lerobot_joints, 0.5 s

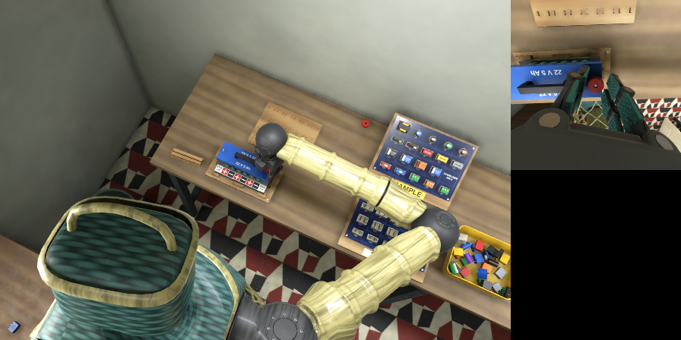R joints 65 39 96 122 68 92 107, 558 -47 921, 0 0 -100, -42 -91 0, 33. Torso joints 785. Base. Camera 64 -168 2269, 33 11 -94, 34 -94 1
{"j1.pos": 64.6, "j2.pos": 38.5, "j3.pos": 95.6, "j4.pos": 122.2, "j5.pos": 67.5, "j6.pos": 91.9, "j7.pos": 107.2, "grip.pos": 29, "t1.pos": 785.2, "forward.pos": 0.0, "left.pos": 0.0, "turn_left.pos": 0.0}

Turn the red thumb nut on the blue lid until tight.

{"j1.pos": 70.7, "j2.pos": 38.6, "j3.pos": 88.8, "j4.pos": 122.1, "j5.pos": 70.1, "j6.pos": 87.3, "j7.pos": 48.1, "grip.pos": 29, "t1.pos": 785.7, "forward.pos": 0.0, "left.pos": 0.0, "turn_left.pos": 0.0}
